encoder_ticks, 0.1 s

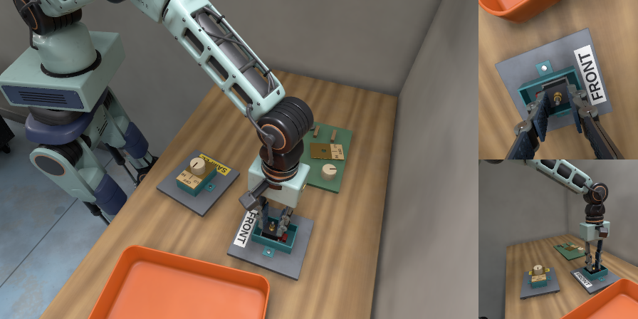R joints 32 60 1 62 -1 57 -101, 583 -335 67, 1 -1 -100, -94 34 -1, 28. Torso joints 428. Base. Camera 553 -715 689, -7 66 -75, 99 12 1
2410,2729,2060,2755,2036,2700,903,28,428,0,0,2048

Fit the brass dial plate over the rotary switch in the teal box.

2410,2717,2061,2757,2036,2709,903,68,428,0,0,2048
